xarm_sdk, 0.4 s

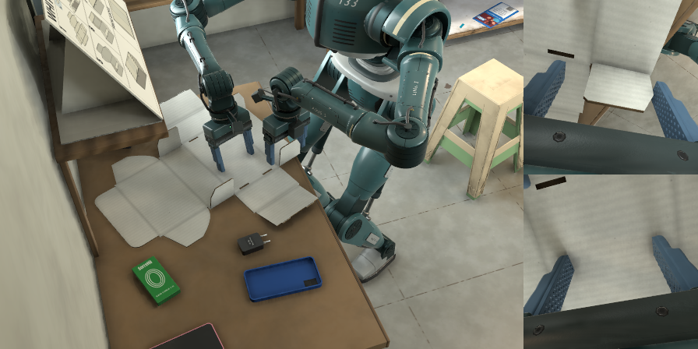R 459 40 17, 0 24 -97, 100 0 0, 82. L 363 122 43, 1 0 -100, -100 0 -1, 88. Base. Camera 1095 977 1184, -41 -54 -74, -78 63 -3
right.set_servo_cartesian([459.3, 40.0, 16.6, 180.0, -14.0, 90.0])
right.set_gripper_position(630)
left.set_servo_cartesian([363.1, 121.9, 43.2, -179.2, 0.1, -90.0])
left.set_gripper_position(683)
base.move(0.0, 0.0, 0.0)

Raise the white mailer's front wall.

right.set_servo_cartesian([459.1, 39.3, 0.8, 180.5, -13.7, 89.9])
right.set_gripper_position(634)
left.set_servo_cartesian([378.5, 121.8, 55.9, -179.3, -0.2, -89.7])
left.set_gripper_position(637)
